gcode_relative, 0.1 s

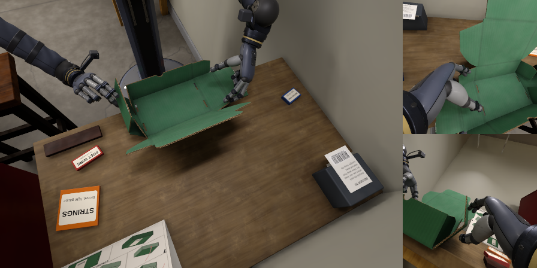R 442 -193 82, 79 50 -35, 35 11 93, 68, tips 15 5 124, 24 88 126, 6 89 125, -10 40 66, -21 39 60. L 507 125 91, -18 -68 -71, -96 -6 29, 90, tips 15 5 125, 23 -100 126, 7 -100 125, -10 -40 66, -21 -39 59. Base. Camera 844 -111 631, -35 19 -92, 39 92 5

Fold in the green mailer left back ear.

T1 G91 G1 X0.0 Y0.0 Z0.0 A0.0 B0.0 C0.0 S68.8
T2 G91 G1 X1.2 Y1.5 Z-10.4 A-3.0 B-2.2 C1.3 S95.9
T2 M100 (middle) 0.0 -1.4 -0.3
